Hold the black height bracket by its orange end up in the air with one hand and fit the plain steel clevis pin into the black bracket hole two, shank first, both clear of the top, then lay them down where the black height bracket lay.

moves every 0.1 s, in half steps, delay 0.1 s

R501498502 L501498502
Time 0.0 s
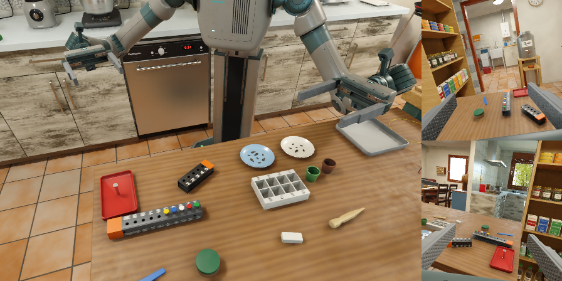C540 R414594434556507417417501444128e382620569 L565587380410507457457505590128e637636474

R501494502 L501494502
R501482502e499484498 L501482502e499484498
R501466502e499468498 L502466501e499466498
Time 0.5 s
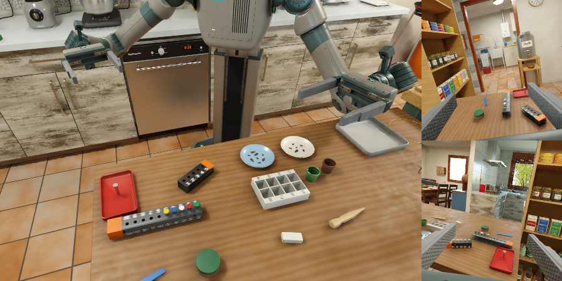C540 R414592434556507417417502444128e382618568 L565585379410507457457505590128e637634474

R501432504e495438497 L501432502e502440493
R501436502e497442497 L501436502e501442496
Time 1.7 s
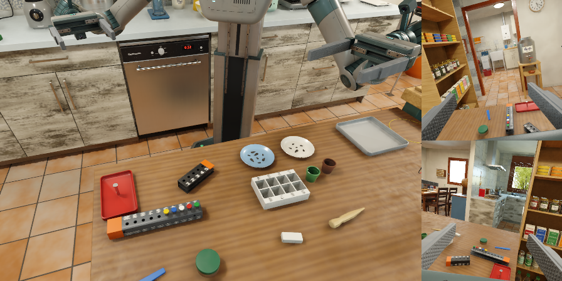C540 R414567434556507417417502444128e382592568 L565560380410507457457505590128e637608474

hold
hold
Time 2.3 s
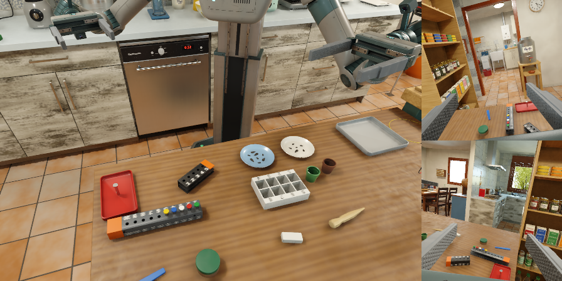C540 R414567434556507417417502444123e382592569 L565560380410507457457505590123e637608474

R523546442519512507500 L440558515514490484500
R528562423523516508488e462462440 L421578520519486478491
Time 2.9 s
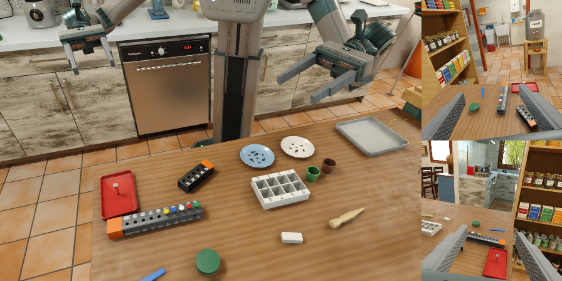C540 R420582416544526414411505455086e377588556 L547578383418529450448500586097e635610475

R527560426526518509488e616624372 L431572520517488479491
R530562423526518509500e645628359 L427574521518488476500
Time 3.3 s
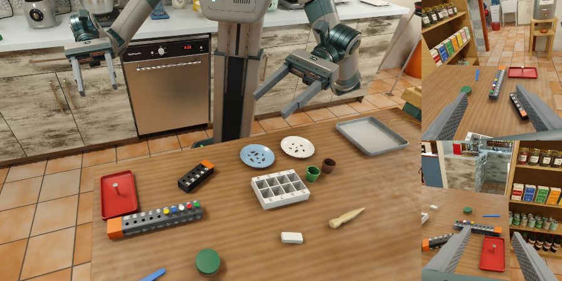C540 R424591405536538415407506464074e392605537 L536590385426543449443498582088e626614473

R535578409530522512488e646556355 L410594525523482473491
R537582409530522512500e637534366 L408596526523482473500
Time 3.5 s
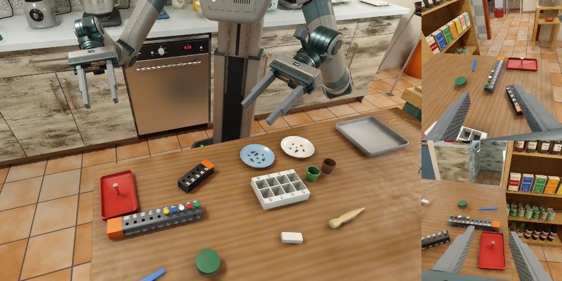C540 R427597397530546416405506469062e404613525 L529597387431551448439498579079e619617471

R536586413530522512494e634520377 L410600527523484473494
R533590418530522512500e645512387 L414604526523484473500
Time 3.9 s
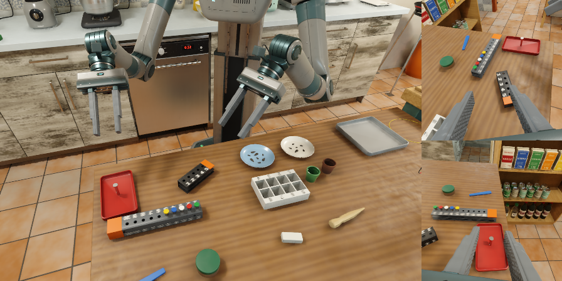C540 R433613381515562423401504483044e427618505 L513616391447569451430498572064e601621468

R525598443524516510500e639494426 L438606522518488476500e426508496
R521586457519514509500e615490443 L451590518515490481500e460496482
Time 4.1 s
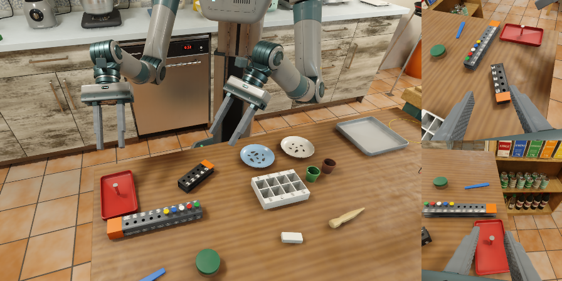C540 R434619376512567426401503487044e439618497 L508623392452574452428498569064e593623468

R515566471514510506500e590488458 L465570514511492487500e486488473
R508540483e557490474 L480542510506494492500e499488475
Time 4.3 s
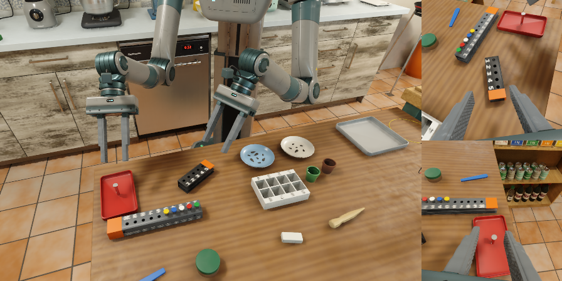C540 R437628371506572431400501492044e450617492 L502633394460580455425500566064e589623468

R505520495505504503500
hold
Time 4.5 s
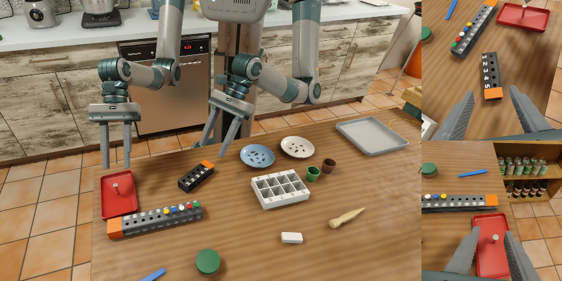C540 R437632370505574433400500493044e456617490 L501636394463581456424500565064e589622466

L499500502
hold
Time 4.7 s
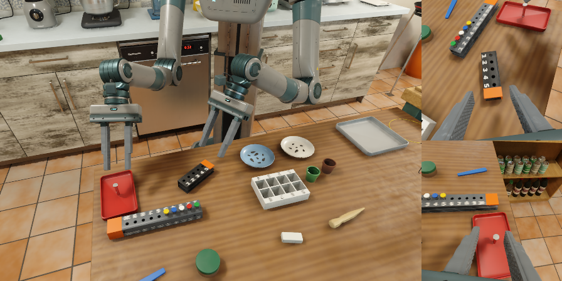C540 R437632370504574433400500494044e457616489 L501637395463582456424500565064e589622465

hold
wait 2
R499496502 L501496504
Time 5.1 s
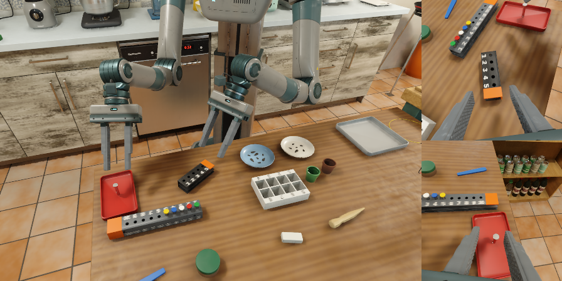C540 R437632370504574433400500494044e457616489 L501637394463582456424500565064e589622465

R499496504
hold
hold
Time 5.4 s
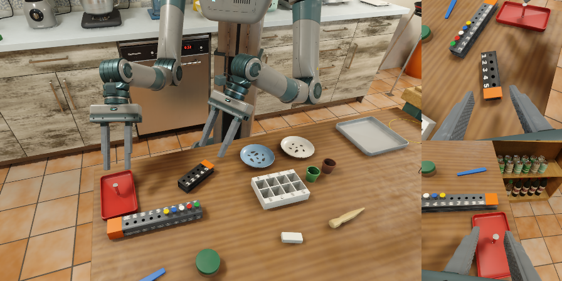C540 R437632370504574433400500494044e457616489 L501637395463582456424500565064e589622465

hold
R493516491e510494491 L492514492502502499500
R488532480e518490484 L482532482
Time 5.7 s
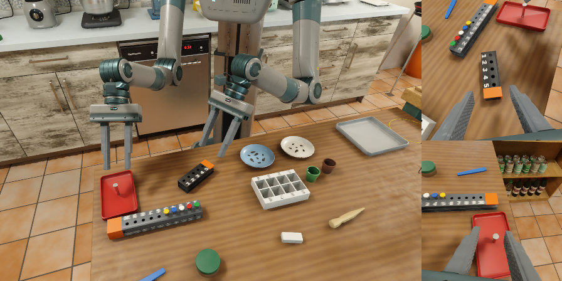C540 R437632370504574433400500494044e457616489 L501637395463582456424500565064e589622465

R484544473499500498500e515488481 L476542475502504499500
R486542473 L479542477
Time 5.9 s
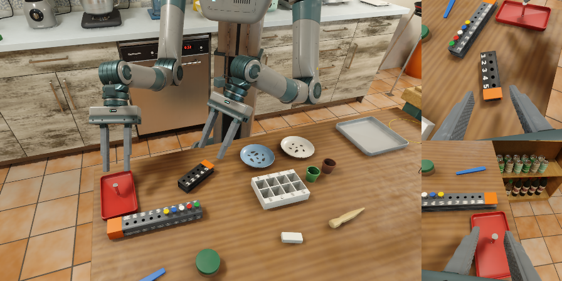C540 R437633369504574433400500494044e458616489 L500638394463582456424500565064e588622465

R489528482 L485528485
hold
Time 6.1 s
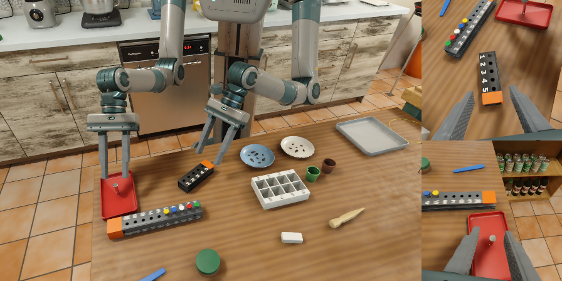C540 R435638366504575433400500494044e459615487 L498643391462582458425500566064e587622464

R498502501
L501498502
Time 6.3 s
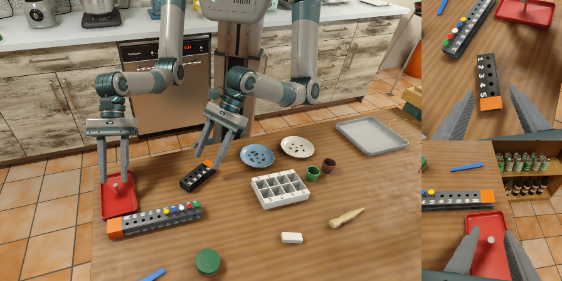C540 R434640365504574433400501494044e459615487 L497645390462582458425500566064e587622464

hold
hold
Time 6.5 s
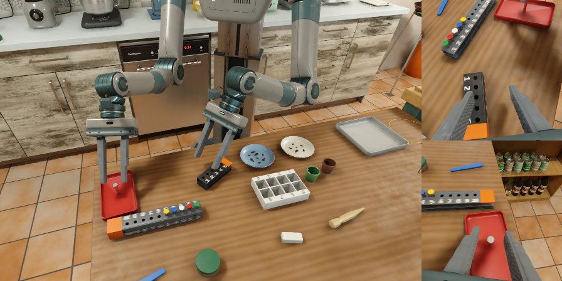C540 R434640365504574433400500494044e459615487 L497645390462582458425500566064e587622464

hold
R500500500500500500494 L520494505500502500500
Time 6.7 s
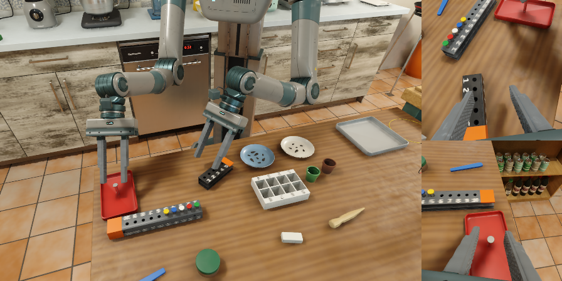C540 R434640365504574433400500494044e459615487 L497645390462582458425500566064e587622464

R501504498500500500488 L542492509
R501508496 L568490514498502501500
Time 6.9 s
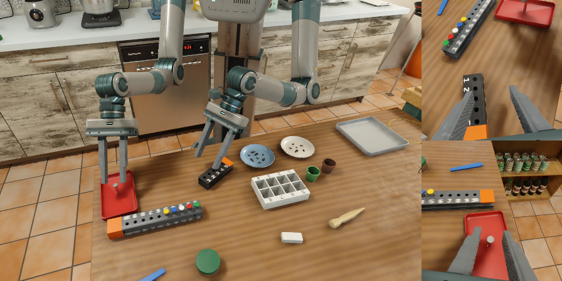C540 R434640365504574433400500494032e459615487 L498644390462582458425500567064e587622464

R503510495 L577492516498502501495
R501510498 L570502513
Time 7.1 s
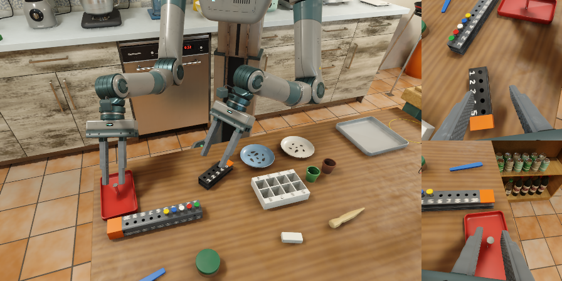C540 R434641364504574433400500494032e459615486 L504644391462582458426500567063e592622465

R500510500 L550516509500502500494
R500508500 L526532505
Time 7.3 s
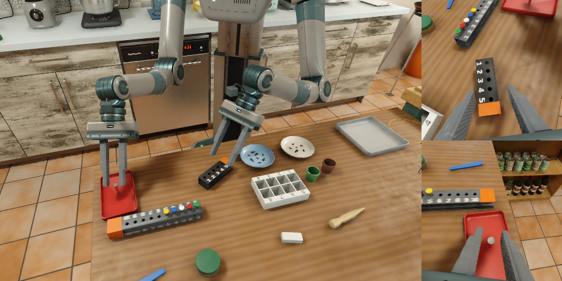C540 R435642364504574433400500494032e459614486 L510644393461582457426500567053e598622467

R498508501498500501497 L511542501
R499508502 L502544499
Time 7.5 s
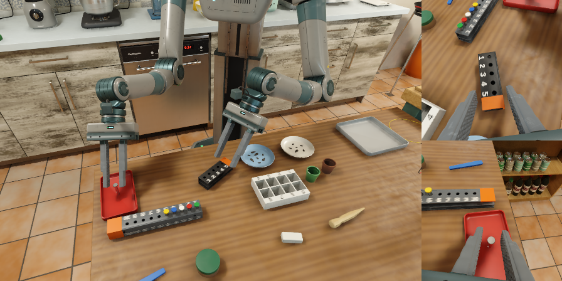C540 R435643364504574433400500494032e459615486 L512647393461582458426500568053e601622468

R501508502 L500538500
L498524501
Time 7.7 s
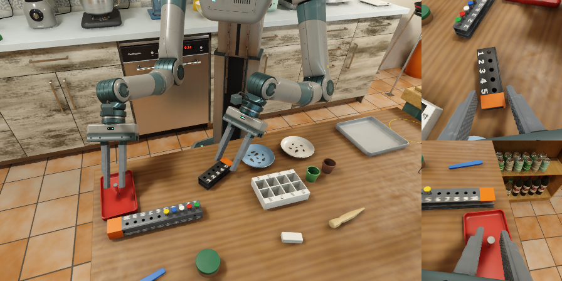C540 R434644364504574433400500494029e459615487 L512651392461582458426500568053e602622470

R501500502 L499512502
hold
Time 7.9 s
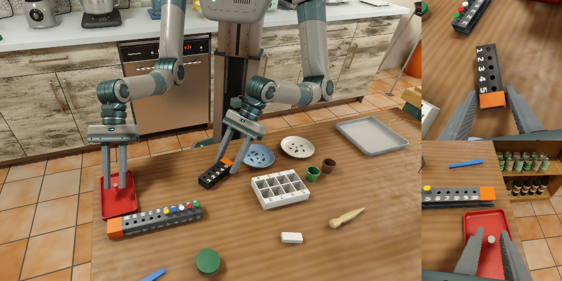C540 R435645363504574433400500494029e459615487 L512653392461582458426500568053e602623471

R499498502500500500471 L501500502500500500460
L501498502500500500460
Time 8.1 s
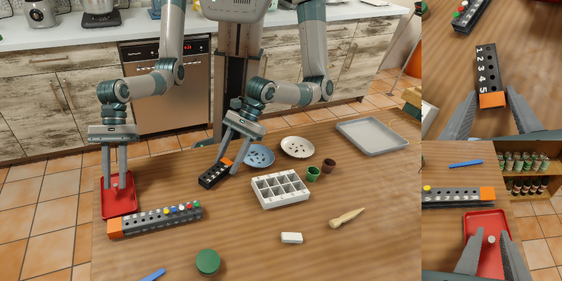C540 R435645364504574433400500494029e460615487 L512653392461582458426500568053e602623471

L501498502500500500460
L501498502498500499490
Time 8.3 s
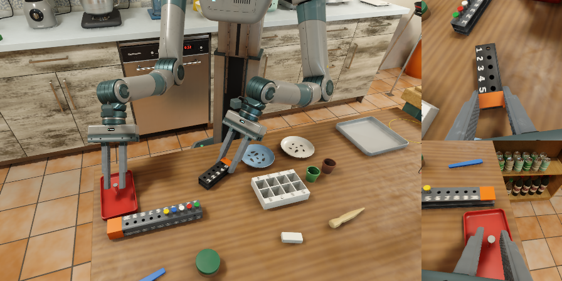C540 R434645364504574433400500494029e459615487 L512653392461582458426500568039e602623471

L501498502500500500490
L501498502500500500490
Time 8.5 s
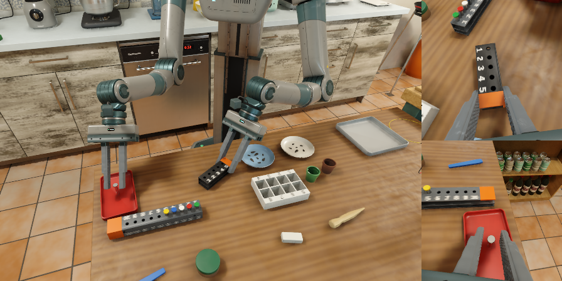C540 R434645364504574433400500494021e459615487 L512653392461582458426500568039e602623471

hold
hold
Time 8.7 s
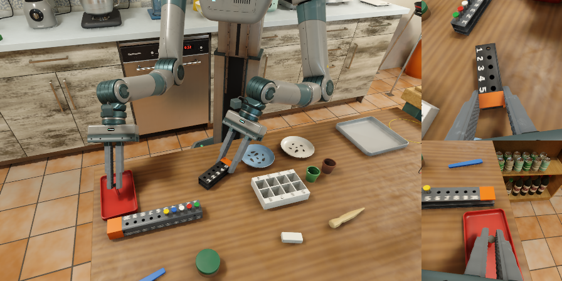C540 R434645364504574433400500494012e459615487 L512653392461582458426500568039e602623471

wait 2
R503472503 L499488502
R507444504500498500500 L498474501500502500500
R525410508500494500500e502486479 L499458498498506501500
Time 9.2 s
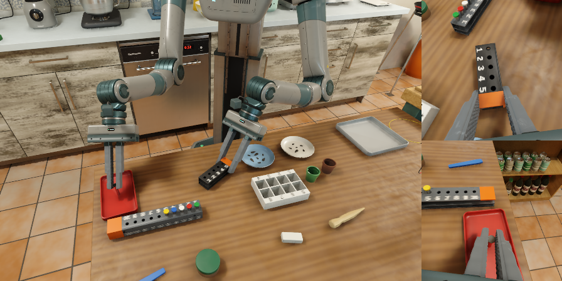C540 R434644364504574433400500494012e460615487 L512653392461582458426500568039e602623471

R547392512500490500500e508482477 L503446495498510501500
R569386518500484500500e516482477 L507442494498516501500
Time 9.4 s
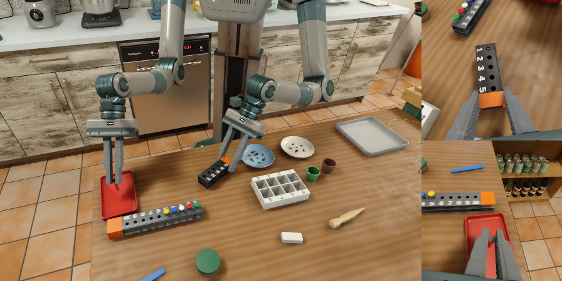C540 R435640364504574433400500494012e460614486 L512652392461582459427500568039e602622469

R589388523500482500500e525482476 L506442492498522501500
R607404526500478500500e532486481 L506450492499526502500
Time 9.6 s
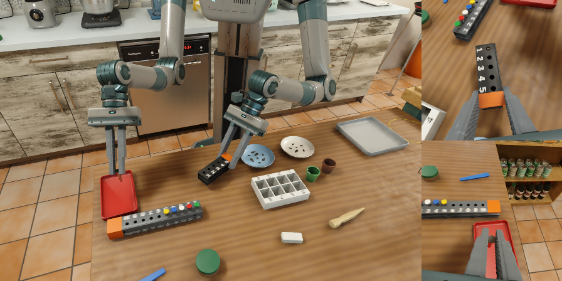C540 R439631365506574433400500491012e461613484 L512648392460582460429500570039e603620467

R621420530500476500500e539490485 L507454488499526502500
R634446533502472499500e548496495 L507458490499526502500
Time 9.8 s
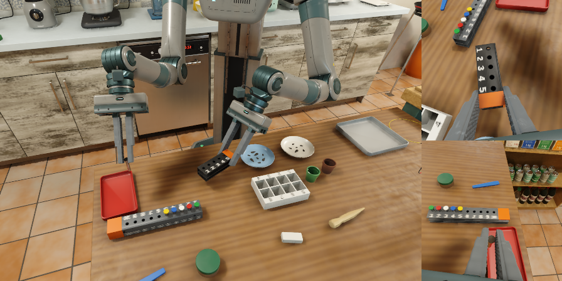C540 R446622366509574433401500486012e464612483 L513643391458582462434500575039e605618463

R641464535502472499500e540502503 L507458490498524501500
R645478536501470498500e526506511 L506462492498522501500
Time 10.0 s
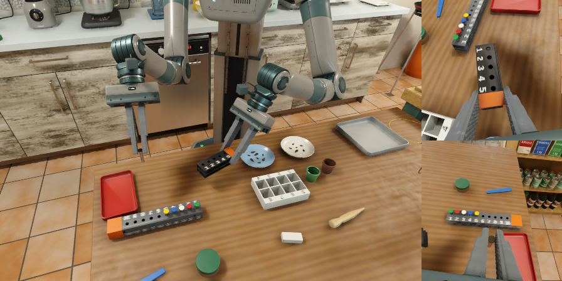C540 R459615369515574434403499477012e468612482 L513639390454582466441500581039e608615460

R644484538499472498500e510510514 L504466493500520500500
R639488538499472498500e499508513 L503474495500516500500
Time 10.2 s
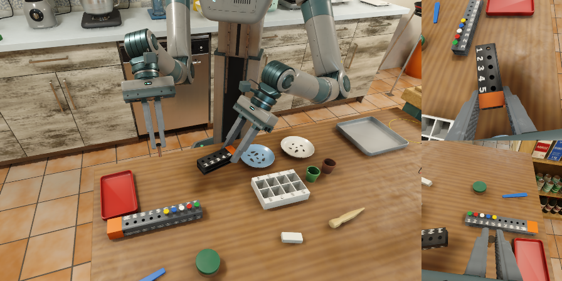C540 R468613371518574436404499472012e471612483 L514637389452582469445500584039e609613457

R631492536499474498500e505506509 L501480498499512502500
R608498528499480498500e500504506 L502486499
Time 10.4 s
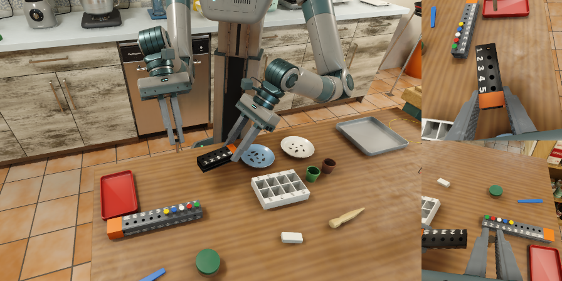C540 R480612374523574437407499464012e471613485 L514635388451582472450500587039e610611455

R581508523499486498500e500506506
R557516517e492508508
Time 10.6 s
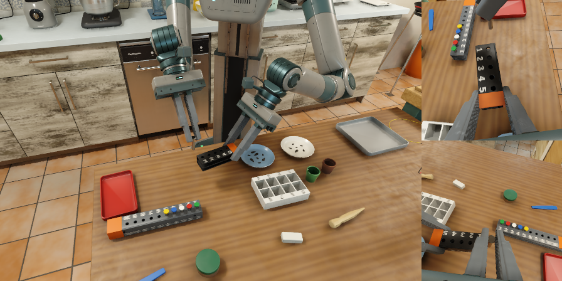C540 R492612377529574439410499457012e472614485 L515633388449582473454500589039e611610454

R539520514e494508510
R524516510
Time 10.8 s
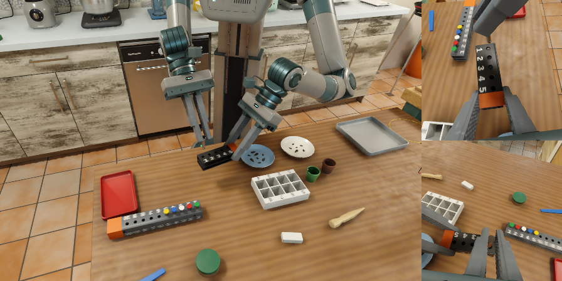C540 R498613379530574440411500454012e471615486 L515633388449582473454500589039e611610454

hold
L499496502
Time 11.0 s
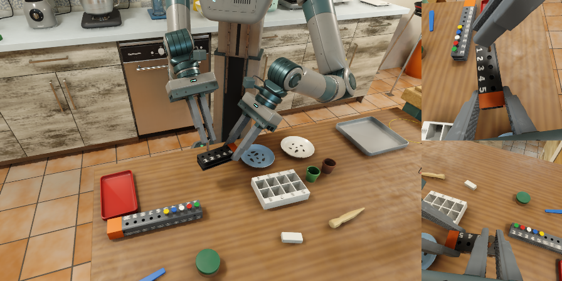C540 R500615379531574440411500454012e471615488 L515633388449582473454500589039e611610454

hold
hold
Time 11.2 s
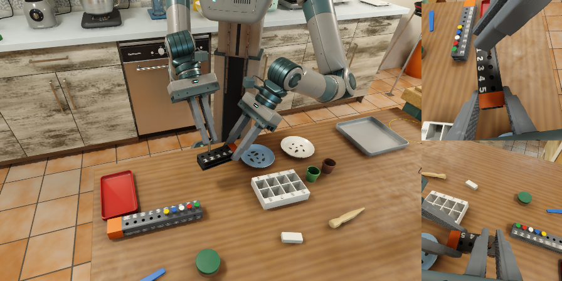C540 R501615379531574440411500454012e471616488 L515633388449582473454500589039e611610454

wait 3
R497496503 L497494505
hold
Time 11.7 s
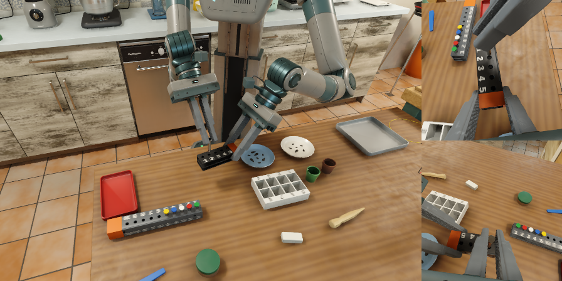C540 R501615379531574440411500454012e471616488 L515633388449582473454500589039e611610454

hold
hold
